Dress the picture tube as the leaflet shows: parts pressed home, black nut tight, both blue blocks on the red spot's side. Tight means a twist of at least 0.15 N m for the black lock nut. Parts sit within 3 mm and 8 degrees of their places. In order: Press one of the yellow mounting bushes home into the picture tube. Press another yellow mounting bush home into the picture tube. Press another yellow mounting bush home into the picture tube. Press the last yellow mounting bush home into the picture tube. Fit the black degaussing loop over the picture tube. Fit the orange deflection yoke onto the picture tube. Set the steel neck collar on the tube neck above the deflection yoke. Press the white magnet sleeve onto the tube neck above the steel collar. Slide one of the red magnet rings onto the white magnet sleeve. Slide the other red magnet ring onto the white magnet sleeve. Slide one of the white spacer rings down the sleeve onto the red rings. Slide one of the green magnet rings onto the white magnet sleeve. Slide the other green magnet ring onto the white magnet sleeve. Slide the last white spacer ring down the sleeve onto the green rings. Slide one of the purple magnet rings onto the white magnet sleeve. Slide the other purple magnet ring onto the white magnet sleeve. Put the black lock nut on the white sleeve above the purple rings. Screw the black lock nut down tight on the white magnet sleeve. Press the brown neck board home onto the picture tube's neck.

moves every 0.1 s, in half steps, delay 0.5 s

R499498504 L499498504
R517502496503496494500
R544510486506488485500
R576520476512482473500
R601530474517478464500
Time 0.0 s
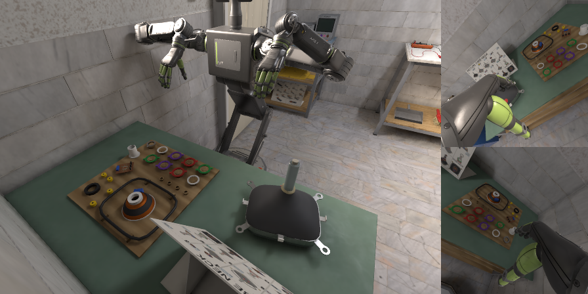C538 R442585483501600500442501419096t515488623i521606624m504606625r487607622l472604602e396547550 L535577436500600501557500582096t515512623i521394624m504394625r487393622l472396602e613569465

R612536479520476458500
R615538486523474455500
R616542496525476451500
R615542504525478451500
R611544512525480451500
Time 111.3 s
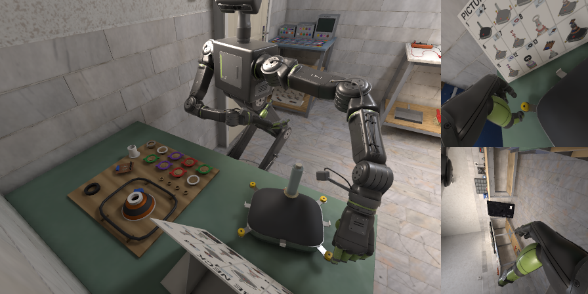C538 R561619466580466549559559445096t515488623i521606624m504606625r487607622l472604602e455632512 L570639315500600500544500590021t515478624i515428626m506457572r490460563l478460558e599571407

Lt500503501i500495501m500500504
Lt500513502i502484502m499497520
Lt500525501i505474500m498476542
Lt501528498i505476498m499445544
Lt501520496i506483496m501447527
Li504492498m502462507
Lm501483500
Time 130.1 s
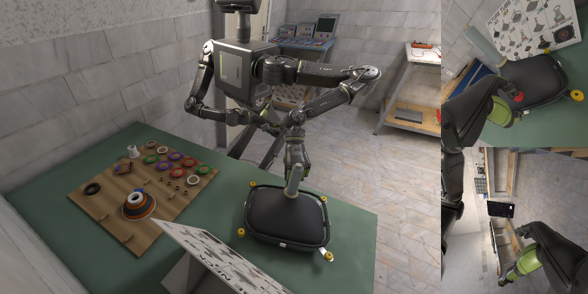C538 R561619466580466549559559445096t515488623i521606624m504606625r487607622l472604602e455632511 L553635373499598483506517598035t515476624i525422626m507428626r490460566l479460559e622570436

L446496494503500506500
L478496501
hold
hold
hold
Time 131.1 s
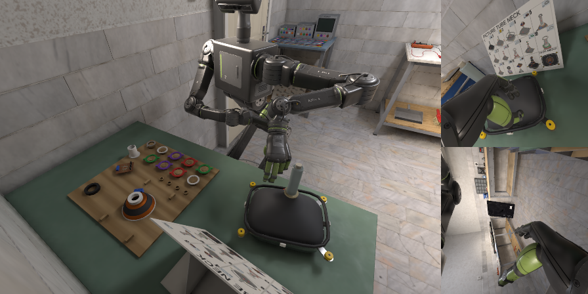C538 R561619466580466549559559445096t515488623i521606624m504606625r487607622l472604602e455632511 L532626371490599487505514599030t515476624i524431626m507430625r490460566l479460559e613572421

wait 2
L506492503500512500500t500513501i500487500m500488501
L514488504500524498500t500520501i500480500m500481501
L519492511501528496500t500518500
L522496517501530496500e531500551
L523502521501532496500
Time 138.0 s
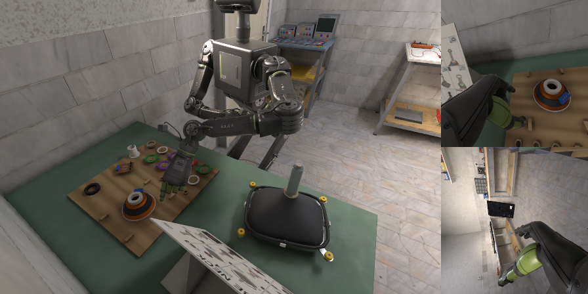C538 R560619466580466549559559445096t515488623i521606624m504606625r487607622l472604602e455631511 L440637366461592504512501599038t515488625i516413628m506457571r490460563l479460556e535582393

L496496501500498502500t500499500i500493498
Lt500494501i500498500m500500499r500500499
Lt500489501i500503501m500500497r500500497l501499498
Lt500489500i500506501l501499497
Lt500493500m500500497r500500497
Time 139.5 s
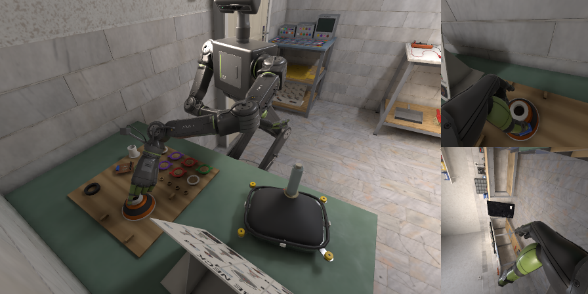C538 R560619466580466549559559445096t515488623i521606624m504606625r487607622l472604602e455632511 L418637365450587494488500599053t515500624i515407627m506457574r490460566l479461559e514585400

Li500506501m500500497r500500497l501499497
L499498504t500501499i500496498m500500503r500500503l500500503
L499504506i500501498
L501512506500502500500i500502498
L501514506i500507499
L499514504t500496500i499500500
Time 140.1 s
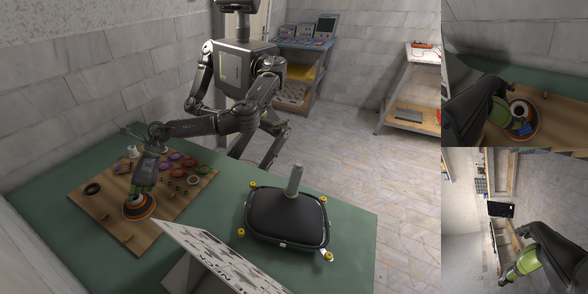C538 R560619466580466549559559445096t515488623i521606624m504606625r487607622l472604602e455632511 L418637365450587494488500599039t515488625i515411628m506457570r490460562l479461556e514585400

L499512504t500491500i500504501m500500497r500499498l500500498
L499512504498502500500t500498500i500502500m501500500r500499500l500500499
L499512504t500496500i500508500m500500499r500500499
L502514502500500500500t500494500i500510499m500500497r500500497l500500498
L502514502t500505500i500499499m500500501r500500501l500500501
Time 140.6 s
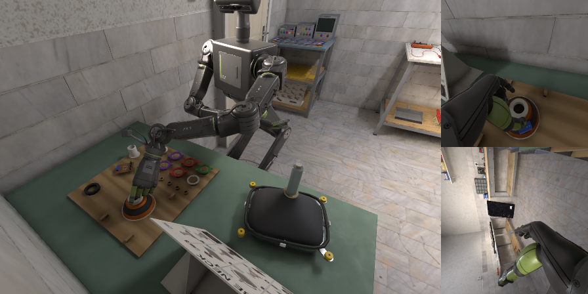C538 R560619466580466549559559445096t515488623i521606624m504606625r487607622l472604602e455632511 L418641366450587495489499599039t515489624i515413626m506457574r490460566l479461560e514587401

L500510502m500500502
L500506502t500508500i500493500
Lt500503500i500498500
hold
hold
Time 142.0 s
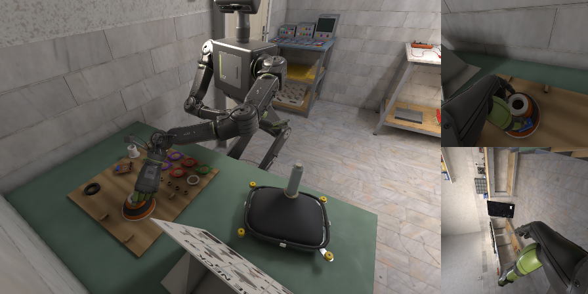C538 R560619466580466549559559445096t515488623i521606624m504606625r487607622l472604602e455632511 L418646366450587495489500599033t516487624i515420625m506457574r490459566l479461560e514589402

Lt501483497i502518497m500500498r500500498l500500499
Lt502468491i504533490m500500497r500500497l501500497
Lt504459486i506541484m500500497
Lm500500497r500500497l501499497
Lt504458485i507541484m500500497r500500497l501499497
Lm500500497
Lm500500497r500500497l500500498
Lt503463487i506538486m500500497l500500498
L502478502t502471492i505531491m500500497r499500497l500500498
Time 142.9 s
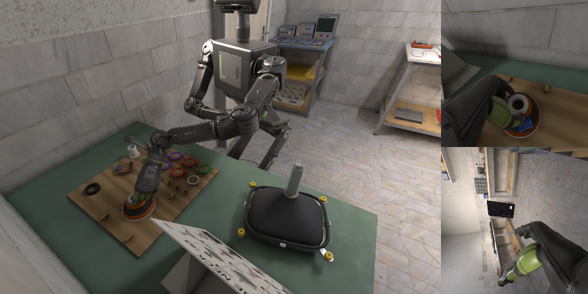C538 R560619466580466549559559445096t515488623i521606624m504606625r487607622l472604602e455632511 L418646366450587495489500599026t515482624i514425625m506457570r490460563l479461557e514589402

L502448502t501479496i502523495m500500497r499499497l500499498
L525422493500502500500t503477495i499525494m500500497l500499498e534460476
L565414483500508500500t505472493i503529492m500499498r500499498e574456460
L595418471500510500500t505466490i504532490r500499499l500499499e603460458
L605424468500510502500t505462488i505535487r500498499e614464466
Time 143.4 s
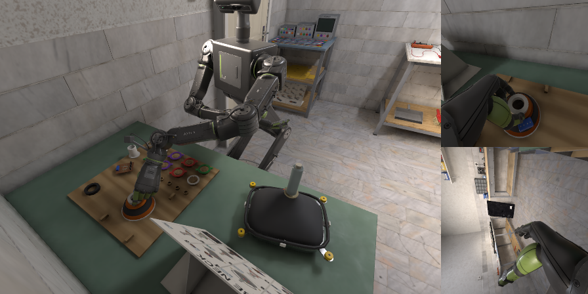C538 R560619466580466549559559445096t515488623i521606624m504606625r487607622l472604602e455632511 L418646366451587495489500599026t516482624i519425625m506456566r491460559l479460553e514589401

L605426472500512502500t506459486i506539485m500499500e615466476
L604426476500512500500t506458484i505541483e615468486
L604424476500510500500i503541483
L606426479500510500500
L606426481500510500500
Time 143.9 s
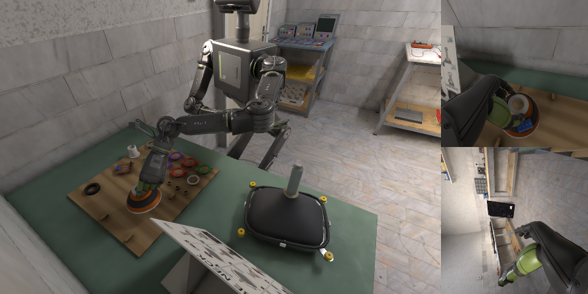C538 R561619466580466549559559445096t515488623i521606624m504606625r487607622l472604602e455631511 L432627361450587497494500600027t514483624i515426625m506456563r490458556l478459551e535578392

L608428481500510498500
L607430483500510500500
L607430485500510500500
L609432485500510500500
L611434487500508500500
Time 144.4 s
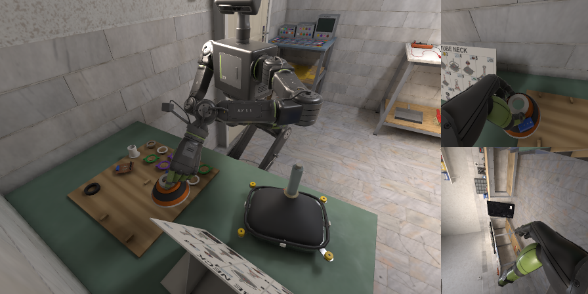C538 R560619466580466549559559445096t515488623i521606624m504606625r487607622l472604602e455632511 L464606353450586502505500600026t516482624i514425625m506455563r490457556l478458551e565572392

L613438488500508500500
L615442490500508500500
L617444490500508500500t503459485
L616448492500508498500
L618454492500508498500
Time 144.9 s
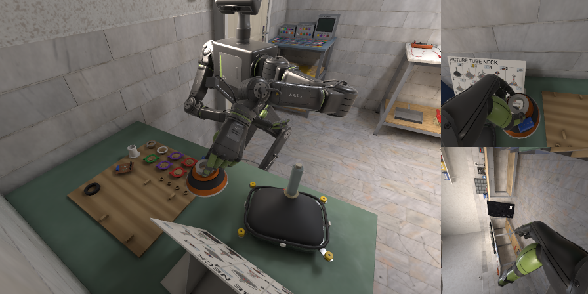C538 R560619466580466549559559445096t515488623i521606624m504606625r487607622l472604602e454632511 L491590348450586506513500599026t516482624i514425625m506455563r490457556l478458551e588570400

L620460493498508500500
L624466493498508500500
L626476496500508500500
L622490497500506500500
Re503498496 L618506496500506498500e519514521
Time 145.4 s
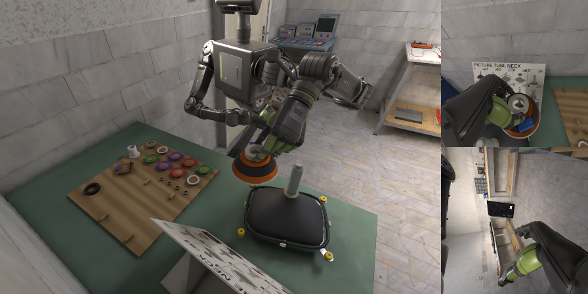C538 R561619466580466549559559445096t515488623i521606624m504606625r487607622l472604602e454632511 L527574344451587511520500598026t516482624i514425625m506455563r490457556l478458551e602572410

L593522497500506498500e514514518
L559536498e515514520
L526530500
L508512501
hold
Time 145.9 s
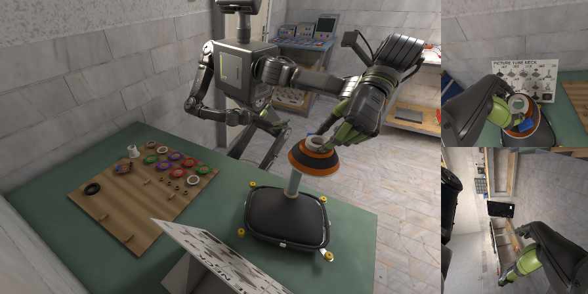C538 R561619466580466549559559445096t515488623i521606624m504606625r487607622l472604602e454632511 L558570342451586513526500597026t516482624i514425625m506455563r490457556l478458551e610574417

hold
Lt502459485
hold
hold
L496494501
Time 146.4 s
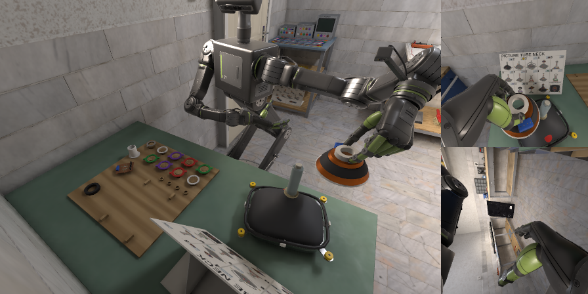C538 R561619466580466549559559445096t515488623i521606624m504606625r487607622l472604602e454632511 L570577342452587514528500596026t515482624i514425625m506455563r490457556l478458551e612576421

hold
hold
L495496503
L481496507500500502500
L466496513502500502500
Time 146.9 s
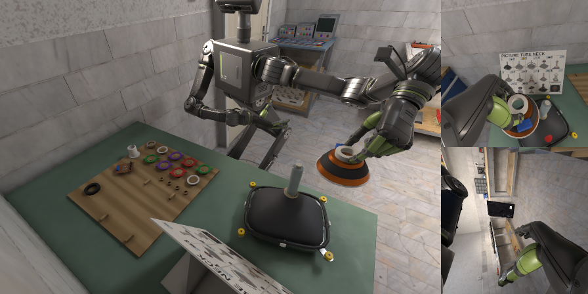C538 R561619466580466549559559445096t515488623i521606624m504606625r487607622l472604602e454632511 L570577342452587514528500596026t513481624i514425625m506455563r490457556l478458551e612576420

L455496516502500502500t506459485
L453496518502500502500
L453496516501498504500
L453498516
L453498516502498502500
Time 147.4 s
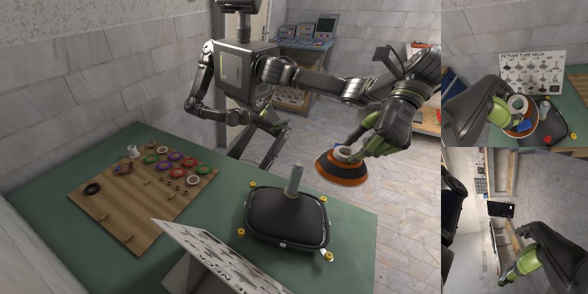C538 R561619466580466549559559445096t515488623i521606624m504606625r487607622l472604602e454632511 L566577343451586514528500596026t513481624i514425625m506455563r490457556l478458551e612576421

L455500516502500502500
L464508513502500502500
L475516509
L487514506
L495508503500500502500
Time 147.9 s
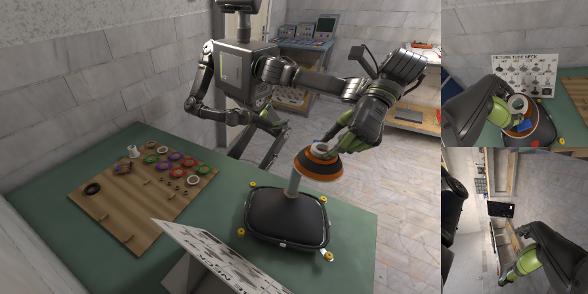C538 R561619466580466549559559445096t515488623i521606624m504606625r487607622l472604602e454632511 L553577347449585515527499596026t513481624i514425625m506455563r490457556l478458551e613576421

L500508502
L500514502
L500518502
L498518502
L498520502e501512504
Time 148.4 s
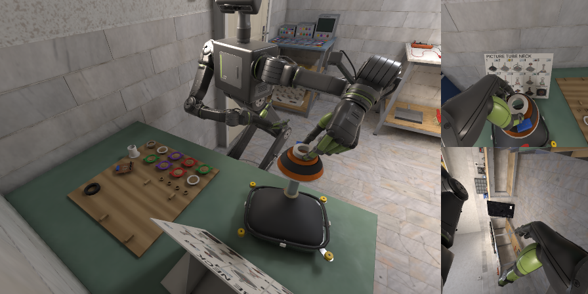C538 R561619466580466549559559445096t515488623i521606624m504606625r487607622l472604602e454632511 L547581348448584516527499596026t513481624i514425625m506455563r490457556l478458551e614577422

L498518502t507459485e501512504
L500518502e503502505
L499520504e505498507
L500518502e503506506
L498514502e501506504
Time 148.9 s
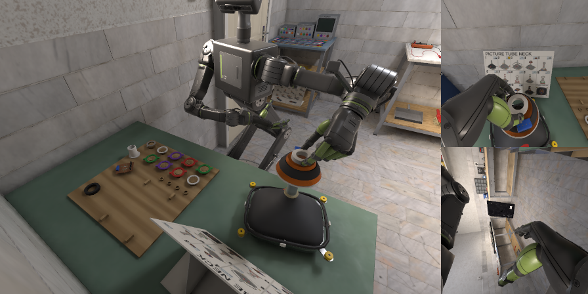C538 R561619466580466549559559445096t515488623i521606624m504606625r487607622l472604602e454632511 L547586348448584516527499596026t513481624i514425625m506455563r490457556l478458551e615578424

L498508502e502500502
hold
hold
hold
L498518502
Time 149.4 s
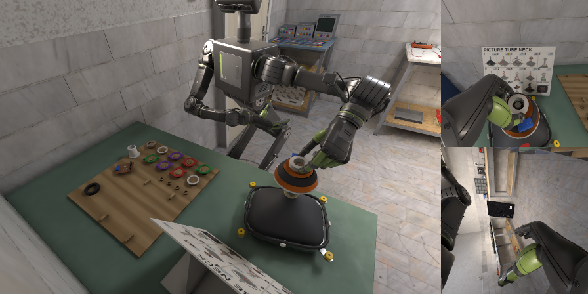C538 R561619466580466549559559445096t515488623i521606624m504606625r487607622l472604602e455631512 L547593348448584515527499596026t515482624i514425625m506455563r490457556l478458551e616579426

L498542502
L497554504
L498554502
L498554502t503459485
L498554502
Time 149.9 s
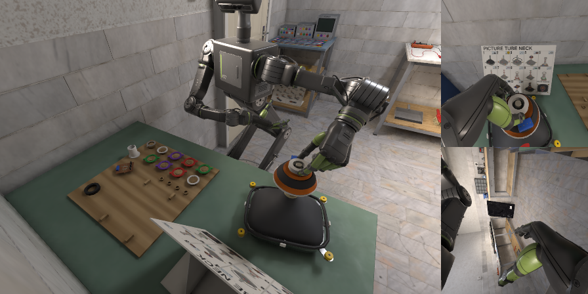C538 R561619466580466549559559445096t515488623i521606624m504606625r487607622l472604602e455631511 L547594348448584515527499596026t515482624i514425625m506455563r490457556l478458551e616579427

L498548502e501510504
L498538502e500512502
L498520502
hold
hold
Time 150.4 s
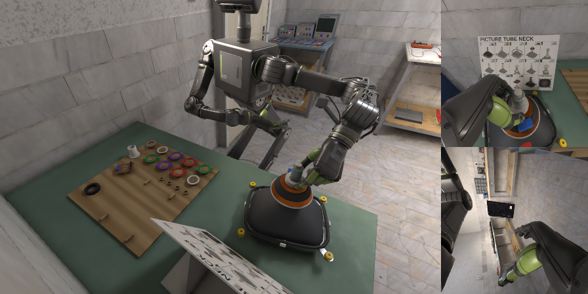C538 R561619466580466549559559445096t515488623i521606624m504606625r487607622l472604602e455631511 L547610348448584515527499596026t515482624i514425625m506455563r490457556l478458551e618580429

hold
L498498502t503478495i504522495
L498500502t501500500i500501500
L498498502t500502500i500498500
L498490502t500503500i499496500
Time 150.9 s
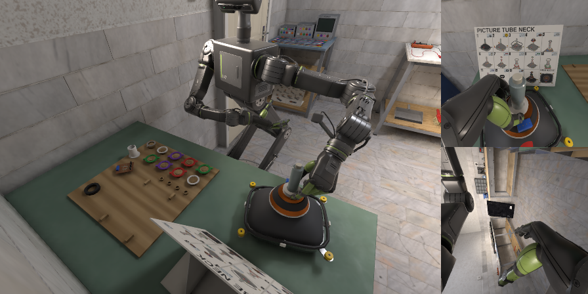C538 R561619466580466549559559445096t515488623i521606624m504606625r487607622l472604602e454631511 L547617349448584515527499596026t514481624i514425625m506455563r490457556l478458551e618582430

L498466502t500510500i500490500m500501503r500501502l500501501
L498436502t501520499i501481500m500501506r500503503l501502505
L500406502t501514500i501488500r500502506l500501504
L495388505t501506500m500500506r500501504l501502504
L472396514t501499500m500500505l500501504e484492473
L444416524500498498500m500501505r500500502l501501504
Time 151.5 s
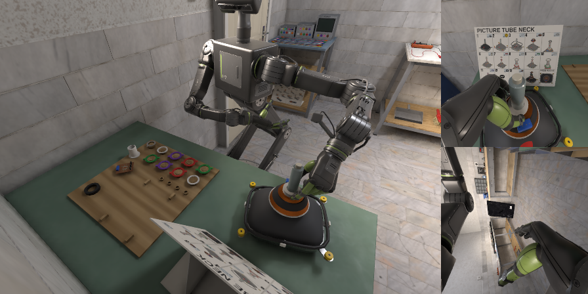C538 R561619466580466549559559445096t515488623i521606624m504606625r487607622l472604602e455632511 L547616348448584515527499596032t514485624i514421625m506455563r490457556l478458551e618581430

L414448536500496498500t500498500r500500502l500499503
L392480547500496498500t500499500r500500502l500500502
L385500555500496500500r500500502
L389510557500494500500r500500502
L393520560500494500500r500500502e467490463
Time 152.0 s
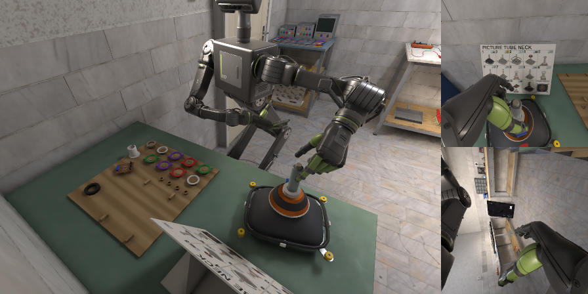C538 R561619466580466549559559445096t515488623i521606624m504606625r487607622l472604602e455631512 L543590350448584515526499596053t515500624i514407625m506456572r490460562l478461557e615578424

L394526562500494500500e458492456
L396532564500494500500
L400536565500494500500
L404540565500494500500
L404544567500494500500
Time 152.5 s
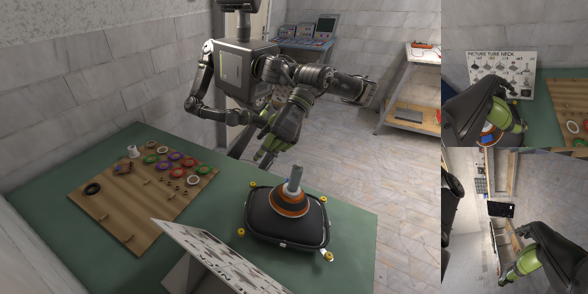C538 R561619466580466549559559445096t515488623i521606624m504606625r487607622l472604602e455631511 L512589366448585512522499598052t515499624i514407625m506457574r490460565l478461560e607573415

L405546569500494500500e406492448
L409548570500494500500e394494453
L412548568500494500500e385500459
L413552571500492498500e374510466
L415552573500492498500e364514479
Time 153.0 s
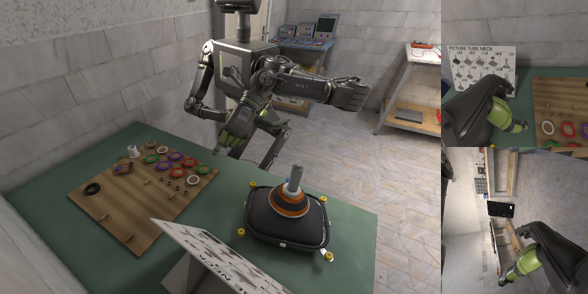C538 R561619466580466549559559445096t515488623i521606624m504606625r487607622l472604602e455632511 L484600383448585509516499599052t515499624i514407625m506457574r490460566l478461560e589571401

L415552575500492500500
L416552577498490500500
L418552577498490500500
L418552577500490500500e368534536
L420552580500490500500e374534549
